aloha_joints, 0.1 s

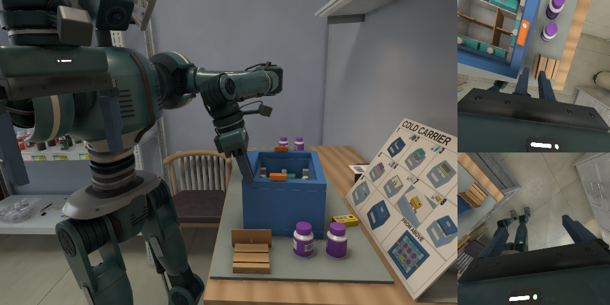R joints -26 113 47 116 -63 97 -138, 354 -325 350, 0 0 -100, 0 -100 0, 110. L joints 88 19 -90 112 -107 98 -65, 410 34 191, 27 12 -96, 40 -92 0, 20. Torso joints 484. Base. Camera 676 -506 445, -48 82 -31, 87 49 -5
[1.539, 0.333, -1.568, 1.954, -1.868, 1.703, -1.132, 0.18, -0.452, 1.969, 0.816, 2.029, -1.103, 1.692, -2.415, 1.00, 0.484, 0.000, 0.000, 0.000]

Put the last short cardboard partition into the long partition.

[1.487, 0.232, -1.641, 1.904, -1.970, 1.676, -1.054, 0.18, -0.452, 1.970, 0.816, 2.029, -1.101, 1.691, -2.415, 1.00, 0.484, 0.000, 0.000, 0.000]
